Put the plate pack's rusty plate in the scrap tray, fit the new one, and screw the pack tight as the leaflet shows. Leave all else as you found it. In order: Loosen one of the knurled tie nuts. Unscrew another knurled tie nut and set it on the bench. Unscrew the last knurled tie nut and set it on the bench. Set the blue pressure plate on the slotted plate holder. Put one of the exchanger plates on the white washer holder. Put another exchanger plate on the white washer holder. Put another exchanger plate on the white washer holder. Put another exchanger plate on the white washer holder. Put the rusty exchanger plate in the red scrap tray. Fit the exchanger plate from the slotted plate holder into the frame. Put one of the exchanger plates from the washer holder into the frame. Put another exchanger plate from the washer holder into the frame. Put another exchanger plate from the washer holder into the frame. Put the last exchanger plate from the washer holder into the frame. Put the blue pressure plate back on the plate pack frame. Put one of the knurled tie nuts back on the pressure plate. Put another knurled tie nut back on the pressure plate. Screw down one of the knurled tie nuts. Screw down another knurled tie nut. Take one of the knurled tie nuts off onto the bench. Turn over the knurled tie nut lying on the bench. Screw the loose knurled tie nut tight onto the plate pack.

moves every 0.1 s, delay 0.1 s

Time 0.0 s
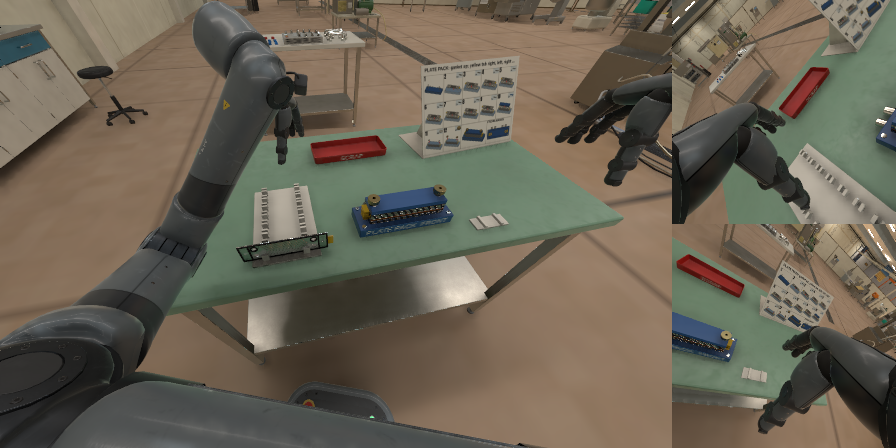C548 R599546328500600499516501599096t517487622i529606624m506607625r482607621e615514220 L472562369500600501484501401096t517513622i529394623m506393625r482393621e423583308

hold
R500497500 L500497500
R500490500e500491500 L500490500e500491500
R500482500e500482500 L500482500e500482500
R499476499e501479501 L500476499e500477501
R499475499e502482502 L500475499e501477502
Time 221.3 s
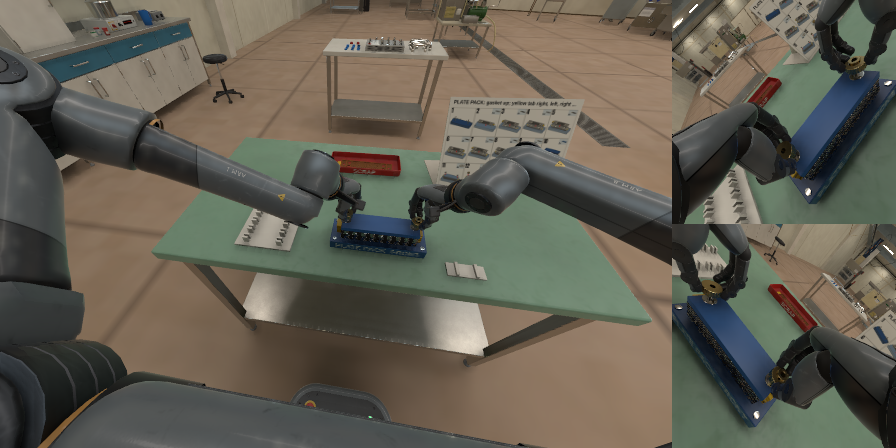C548 R553606347499600502481498598022t517528623i525567625m506565624r486560621e619551259 L506605355501600502451502413023t517472623i525432625m506433625r486438621e413520311

hold
L500501500
R499503500
hold
hold
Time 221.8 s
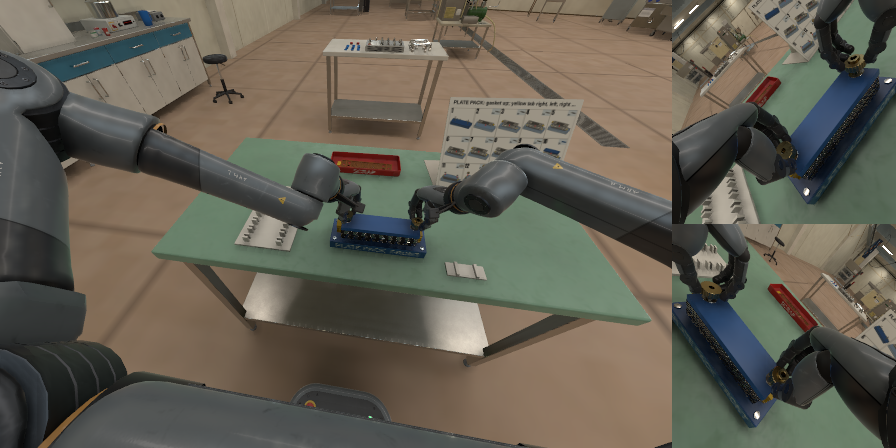C548 R553606348499600502482497598022t517528623i525567625m506565624r486560621e619551259 L506606356501600502451503413023t517472623i525432625m506433625r486438621e413521311

hold
hold
R499504500
R499506500
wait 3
R498505500
R498507500
R499508500
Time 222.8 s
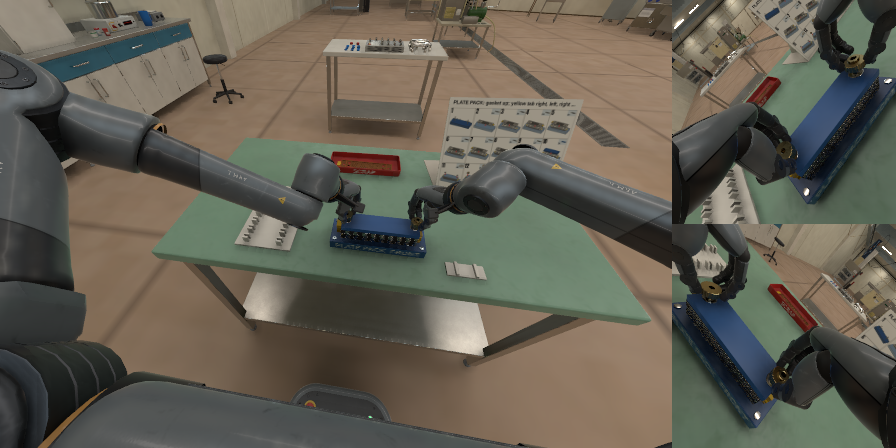C548 R552607348499600503482497598022t517528623i525567625m506565624r486560621e619551259 L506606356501600502451503413023t517472623i525432625m506433625r486438621e413521311

R499508499
hold
hold
R500500501500500500500
hold
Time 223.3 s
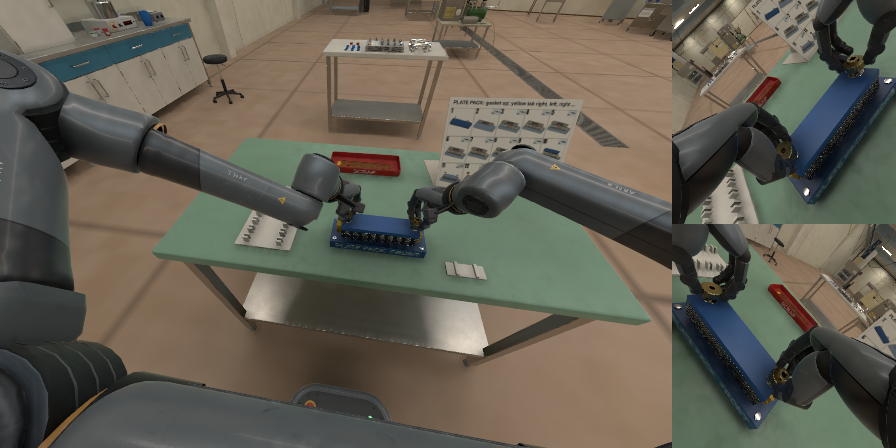C548 R552607348499600503482497598022t516528623i525567625m506565624r486560621e619551259 L506606356501600502451503413023t517472623i525432625m506433625r486438621e413521311

L499500500
hold
hold
R500500500
hold
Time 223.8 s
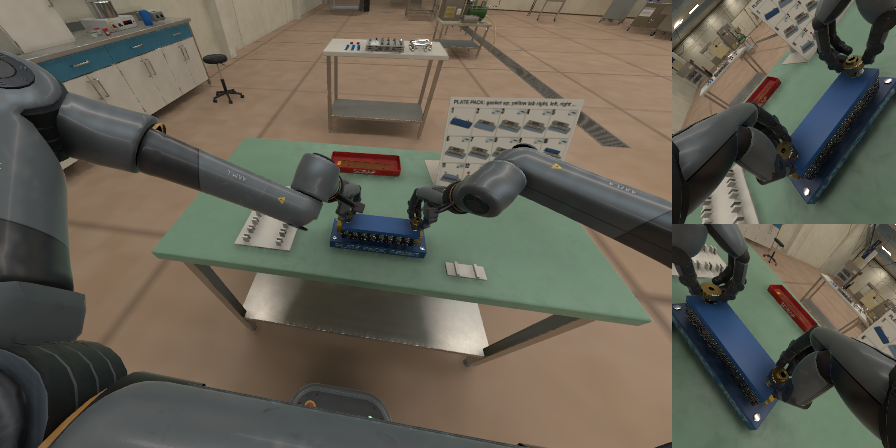C548 R552606348499600503482497598022t517528623i525567625m506565624r486560621e619551259 L506606355501600502451502413023t517472623i525432625m506433625r486438621e413521311

R500500500
hold
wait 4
Rt504515496i499486496m500498499 Lt502486496i499512496
R500504499t501506499i499494499m500499500 Lt501494499i500505499m500502500
R499508498t500499500i500501500m500501500 Lt500501500i500499500m500499500
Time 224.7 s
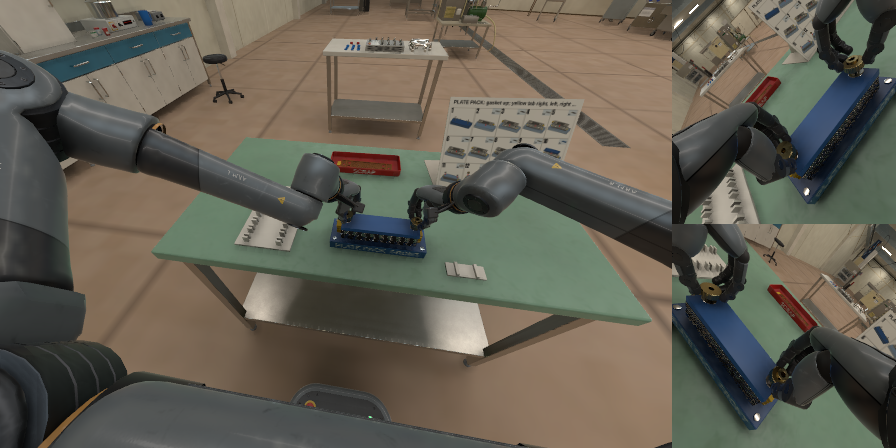C548 R552606348499600503482497598022t517527623i525567625m506565624r486560621e619551259 L505606355501600502451502413023t517472623i525432625m506433625r486438621e413521311

R499508498499500499500i500501500r500501500 Lt500501500i500499500r500499500
Rt500498500i500501500m500502500r500503500 L500501500t500502500i500499500m500498500r500497500
R500500500t500498500i500501500m500502500r500504500 Lt500502500i500498500m500498500r500496500
Rt500496500i500505500m500505500r499506500 Lt500504500i500496500m500495500r499494500
Rt500490500i501510499m500510500r499511500 Lt500510500i501491500m500491500r499488500
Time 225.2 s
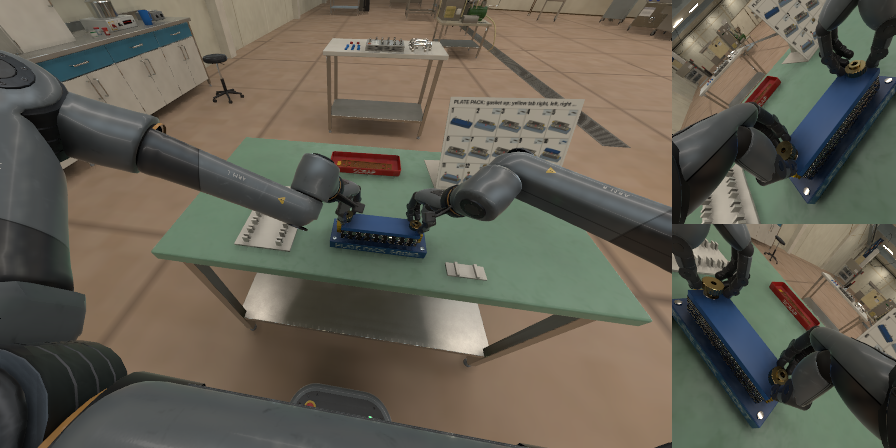C548 R552609347500600502482498598028t517524623i526570626m506567624r486563621e619552259 L505607355501600502451502413029t517475623i526429625m506430625r486434621e413521311

Rt500486500i501513499m500515500r498517500 Lt500515501i501487500m500487500r499484500
Rt500484500i501514499m500516500r499515501 Lt500516500i501486499m500486499r498482500
Rr499515500 Li501491500m500490500
Rm500506500 Lm500495500
Rt500498500 Li500499500
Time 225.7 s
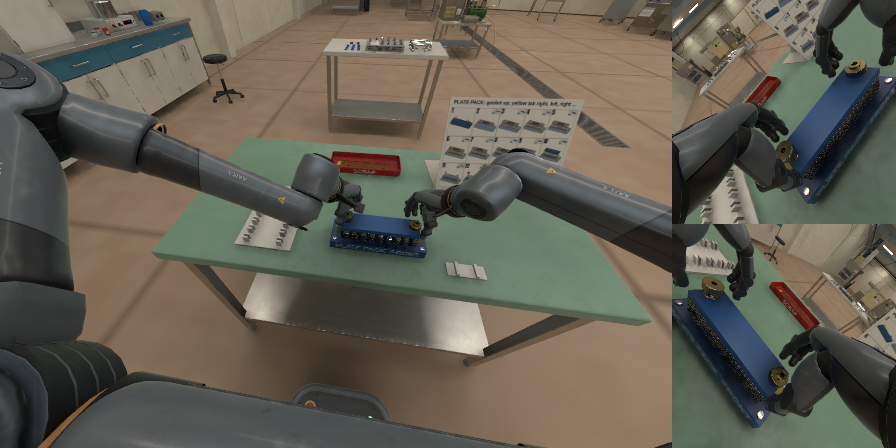C548 R552609347500600502482498598064t517506623i527587625m506587624r484585622e619552259 L505607355501600502451502413064t517493623i527412625m506413625r484413621e413521311

Lt500501500
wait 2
R500499501
R498497506500502500500 L504499505
R496495511500505501500 L508498512
R490497516 L504498521
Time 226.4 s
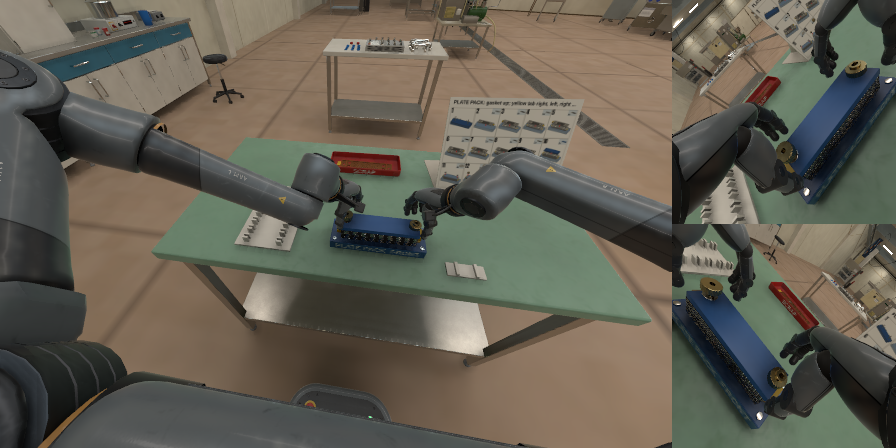C548 R552608349500600502484498599066t517505623i527588624m506588624r484588621e618552262 L507606357501600502451502413066t517494623i527412625m506412625r484412621e415521312

R482499520500502500500 L498500527
R483500521 L499500526
R491500522 L505500524
R504501520t500502500 L516500517t501492501e518500507
R516501517 L524500506t503491501e520499507
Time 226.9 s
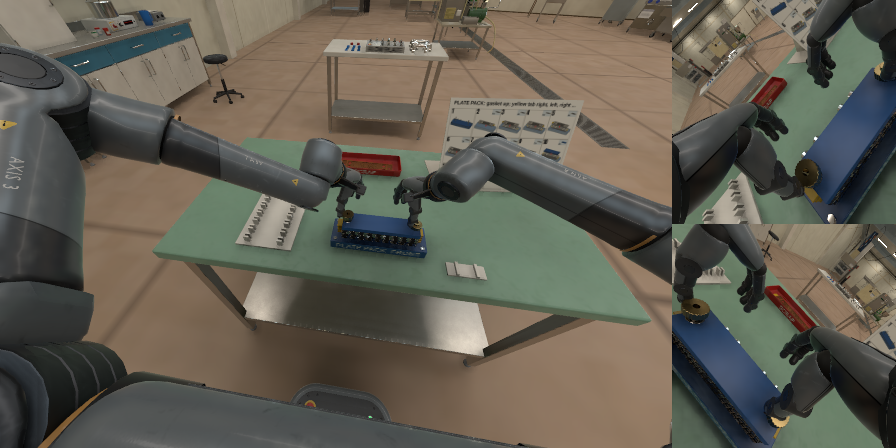C548 R546607360500600502487498599067t517504623i527588624m506588624r484588621e613556272 L509606369501600502451502413071t514499623i527412625m506412625r484412621e422521315

R523501506 L524499493
R524500495t499500500 L520500481t506496501
R517499486 L508500477t505501500
R506500480t499498500 L494499479501499500500t501503500
R495500481 L483500487t499504500
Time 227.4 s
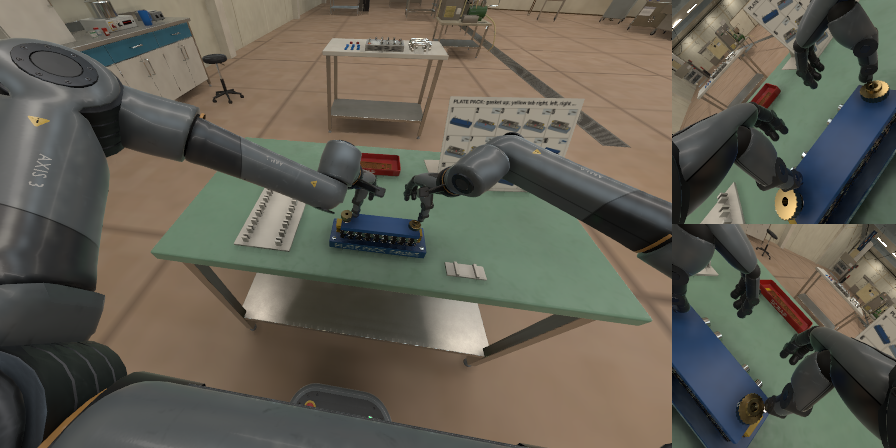C548 R555607359499600502487498599065t517507623i527588624m506588624r484588621e616554265 L516606364501600502451502413062t519491624i527412625m506412625r484412621e422521316

R485500486 L478501496
R479500494t501499500 L478501507t496504500e486497493
R476500503 L480501517t494502499e493498496
R481501513 L490501524t493497499e500499500
R491502521 L502501525t494492500e511501505
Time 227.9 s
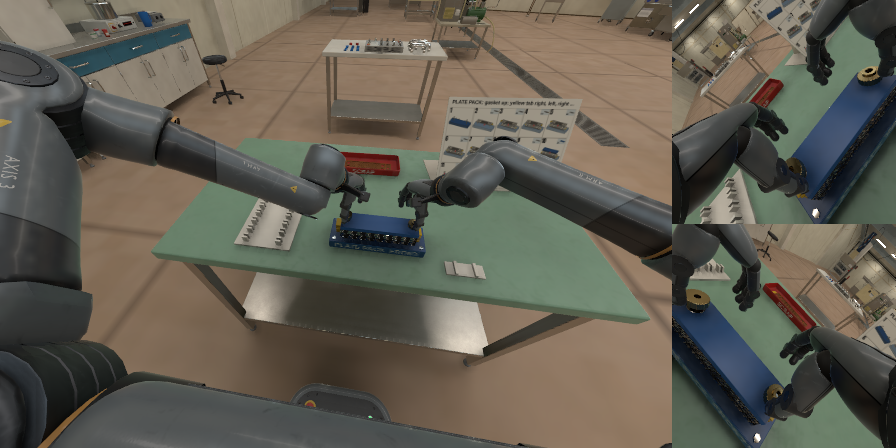C547 R546607356499600503487497599067t517504623i527588624m506588624r484588621e614555270 L507606365501600502452503412074t518502623i527412625m506412625r484412621e417521314

R505502521 L516501517t497491500e517500507
R517500515 L525500505t500493500
R524500505 L523499492t502496500
R525500495 L519499482t505498501
R518500486t498498500 L508500478t505502501
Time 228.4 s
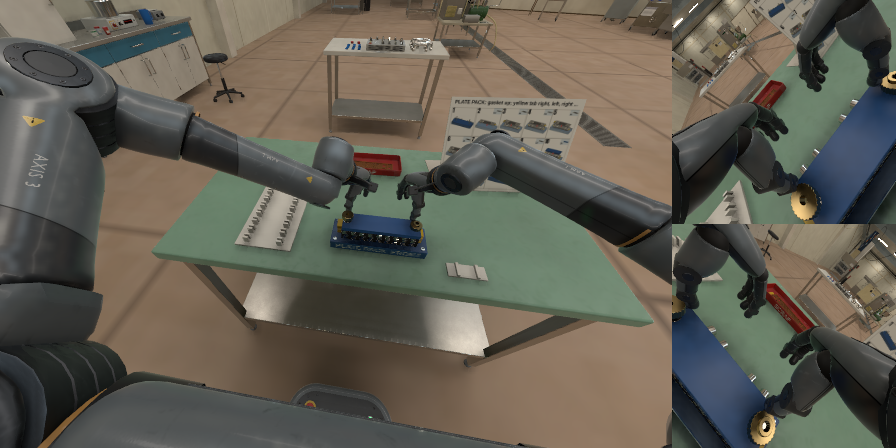C548 R552607362499600502487498599063t518509624i527588624m506588624r484588621e614555268 L515606368501600502451502413060t512488623i527412625m506412625r484412621e425521316

R508500480t498496500 L496500478t505505501
R495499481t499497500 L484500486t502506500
R484500485 L477500495t501506500
R478500494t501500500 L477501507t499505500e486497493
R477500504 L480501518t496504500
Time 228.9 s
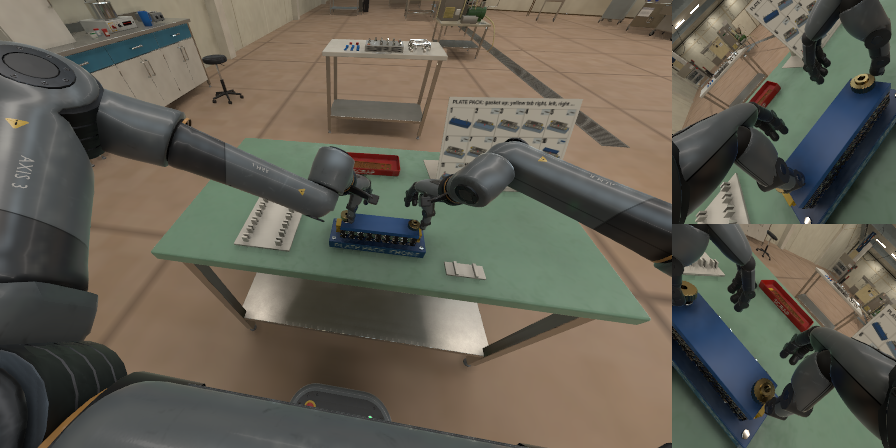C548 R551608354499600503487497599068t515504623i527588624m506588624r484588621e616554266 L510606361501600502452503413067t522495624i527412625m506412625r484412621e418521314

R482501513t502503500 L491501523t494498500
R491502520 L503501524t494493500
R505502520t501503500 L515500517t497490500
R517501516t500503500 L525500506t500489501
R523500506 L525499493t503491501
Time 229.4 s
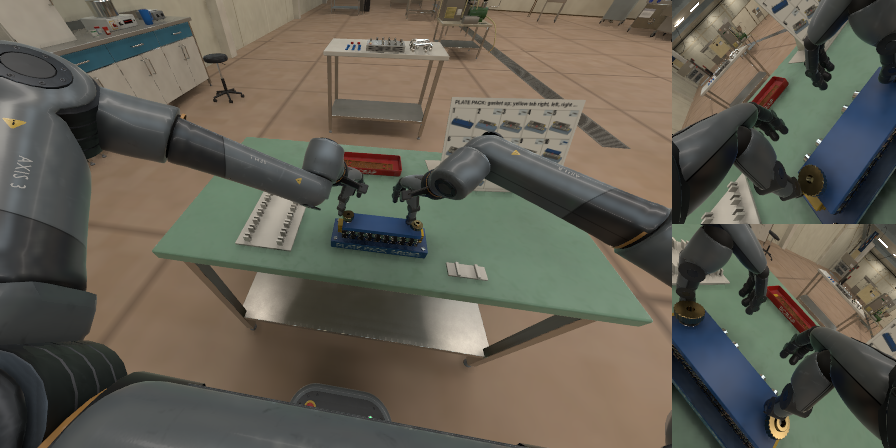C548 R547608361500600502487498599065t518506623i527588624m506588624r484588621e613556271 L510606370501600502451502413069t512498623i527412625m506412625r484412621e423522315

R525500496 L521499482t506494501e513499504
R518499486t499498500 L510499478t506500500e503497500
R508500479 L497500478t505504500e492498497
R494499481t500497500 L484499487t501505500e484498494
R484500486 L477501496t500505500
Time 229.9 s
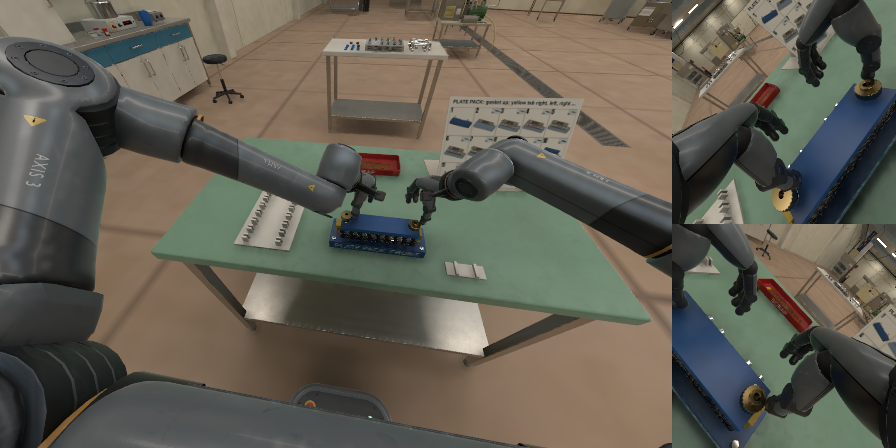C548 R555608357499600502487497599064t517507623i527588624m506588624r484588621e616553264 L514606362501600503451503413061t518490624i527412625m506412625r484412621e421521315

R478500494 L478502507t498505500
R476500504 L480502518t494504500
R481501514 L489501524t492499500
R490502521 L501501525t492493500
R504502521t500503500 L515501517t496490500
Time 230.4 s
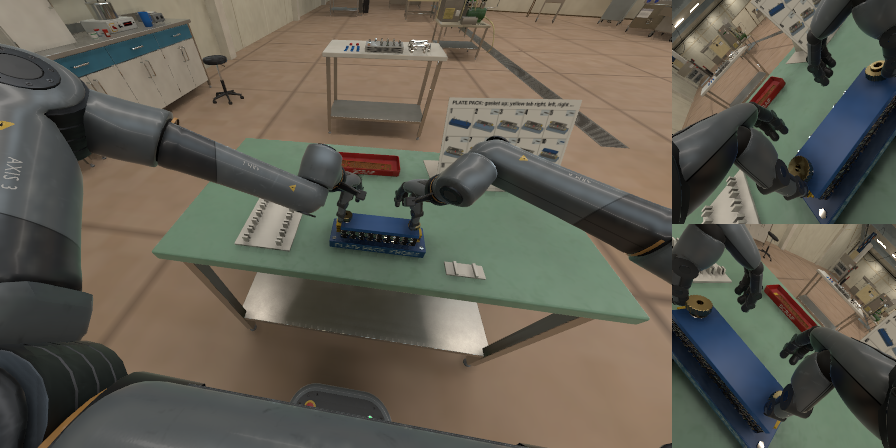C548 R546608358500600502487498599068t517503623i527588624m506588624r484588621e613556272 L507607367501600502452503412074t515502623i527412625m506412625r484412621e419522314

R517501516t500503500 L525500506t500491501e522500508
R524500505t499502500 L524499493t502495501
R525499495t499500501 L520498482t505496501
R517499486 L509500477t506501500
R507500480t499497500 L496500478t505505500
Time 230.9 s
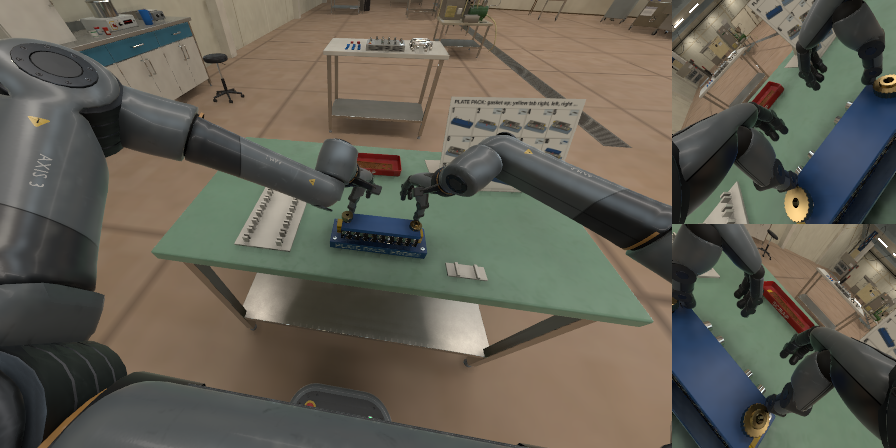C548 R554608361500600502487498599064t517508624i527588624m506588624r484588621e615554266 L516607366501600502451502413059t514488624i527412625m506412625r484412621e425521316

R494499481 L483500487t503505500
R485500485 L477501496t500505500
R479500494t501499500 L478501507t498505500e486497493
R476500504 L480501517t494504499e492496495
R480500514t503502500 L489501524t493499500
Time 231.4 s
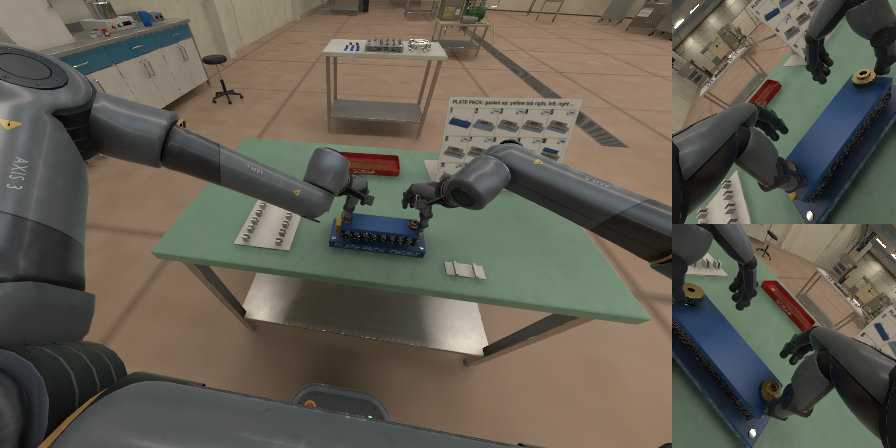C548 R549608354499600502487497599069t515502623i527588624m506588624r484588621e615555268 L508606363501600502452503413071t522500624i527412625m506412625r484412621e417521314

R490501521t502504500 L502501525t494493500
R504502521t501504500 L516501517t497491500
R517501516t500503500 L525500506t500491500
R523500506 L525499493t502494501
R524499495t498500500 L520498482t505496501
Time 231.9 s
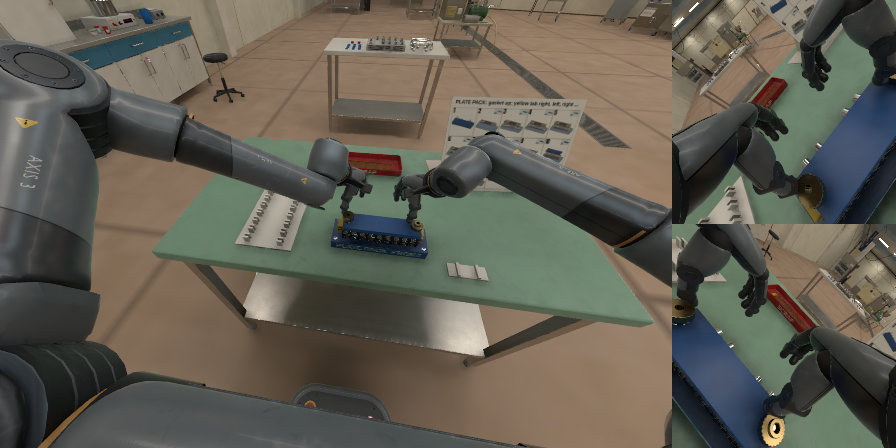C548 R550608362500600502487498599064t519507623i527588624m506588624r484588621e613555270 L513607369501600502451502413064t511492623i527412625m506412625r484412621e424522315

R518499486t498498500 L509499477t506501501e502497500
R508500479t498496500 L496500478t505505500
R494500481 L484500486t503506500
R484500485t500498500 L478501496t500505500
R478500494 L478501508t498505500
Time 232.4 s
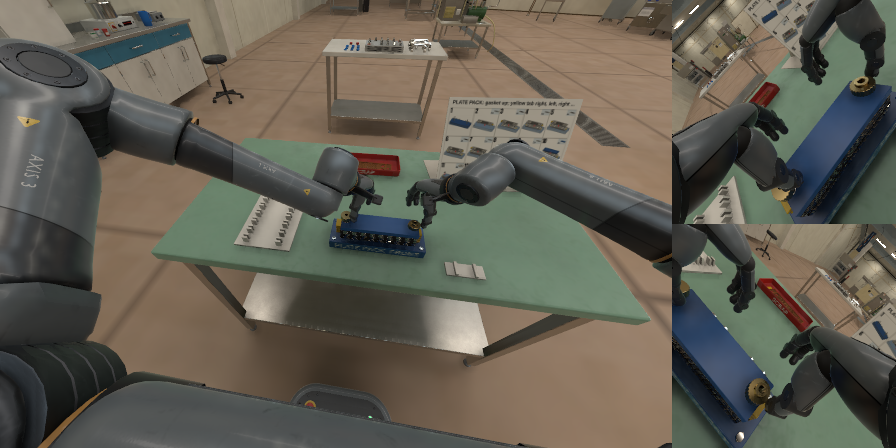C548 R553609355499600503487497599066t515505623i527588624m506588624r484588621e616554265 L512607361501600503451503413063t521492624i527412625m506412625r484412621e419521315

R476500504t502501500 L480501518t495504500
R481500514 L489501524t492499500
R491501521 L502501525t493493500e511498504
R505502521t501504500 L516501517t496490500
R517501516 L525500506t500490501
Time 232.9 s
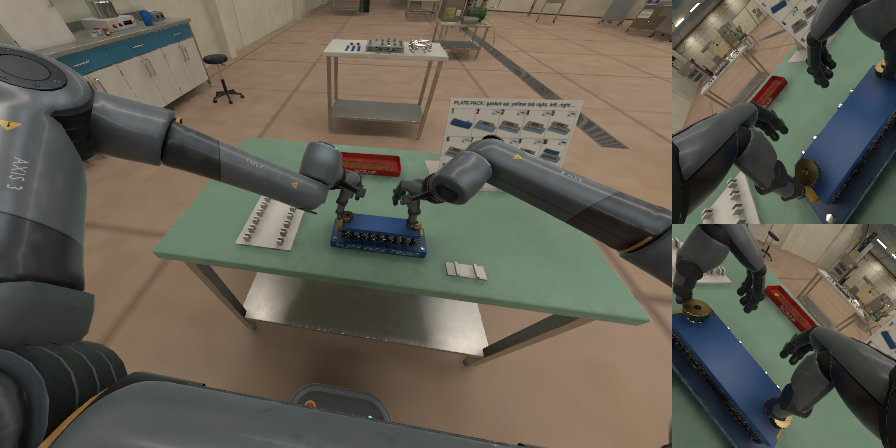C548 R546608359500600502487498599067t518504623i527588624m506588624r484588621e613556271 L509607369501600502452503412070t514499623i527412625m506412625r484412621e422521314

R516499508t499502500 L520499499t502493501
R508499501 L511498497t505496501
Rt498499500 Lt505500500
Lt503502500
R499500501t498496500 L498501500t501503500
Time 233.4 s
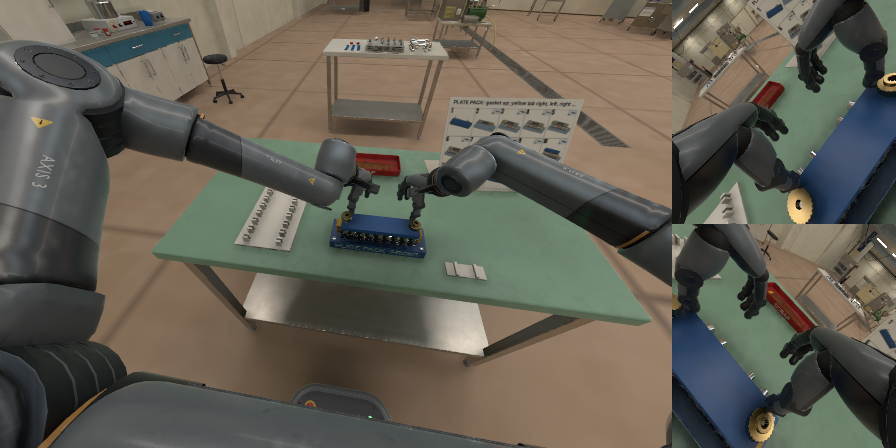C548 R550609363499600502487498599062t518509623i527588624m506588624r484588621e613556271 L514607370501600502451503413062t516491624i527412625m506412625r484412621e425522316

R500500500 Lt500504500
R505500497t499496500 L503500494
R514500492 L508499486t500504500
R515500486t499494500 L506499479500501500500t501506500
R509500479t499493500 L498499476t501508499
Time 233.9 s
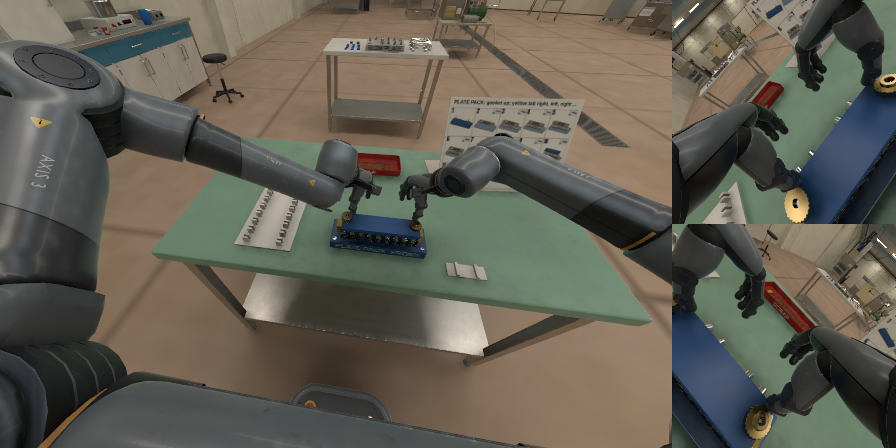C548 R554609361500600502487498599062t516509624i527588624m506588624r484588621e615555266 L516607366501600502451502413061t517489624i527412625m506412625r484412621e425522315

R498499478t500493500 L487499482t500509499e486497494
R486499482t501496500 L478499493t498508499e483496492
R479499492t501501500 L477499505e485498493
R477500503t501503500 L481501516e489499495
R483501512 L492501521t498498500e501499500
